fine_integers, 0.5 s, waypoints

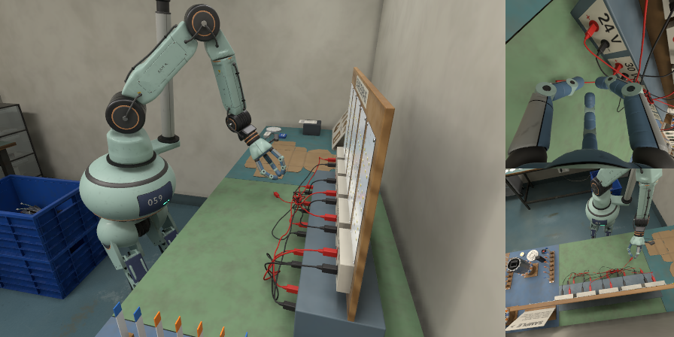R 382 318 103, 67 8 -74, 47 -81 34, 21, tips 0 -19 147, 16 9 146, -16 10 146. Base. Camera 860 -543 556, -52 75 -40, 82 57 -1
38153,31807,10310,26493,8952,10581,2126,0,-1869,14671,1575,932,14634,-1633,953,14645,0,0,0

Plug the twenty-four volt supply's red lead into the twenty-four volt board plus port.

38723,31191,10410,25308,14206,11407,2116,0,-1827,14664,1607,945,14648,-1608,890,14668,-1,-3,0
